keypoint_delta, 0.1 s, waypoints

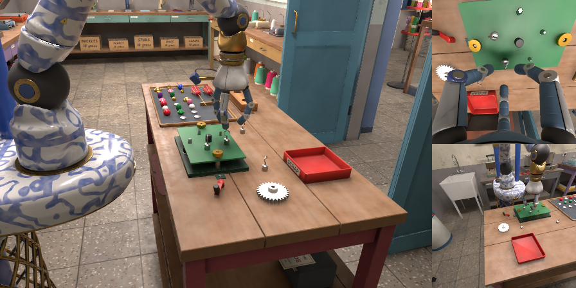R 41 336 839, 0 100 0, 32 0 95, 43, tips 0 -29 146, 26 15 146, -26 15 146. Base. Camera 1300, 1 44 90, 100 -2 0

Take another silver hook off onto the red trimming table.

R496511502498501497501500506t500500500i500500500m500500500 B500500500
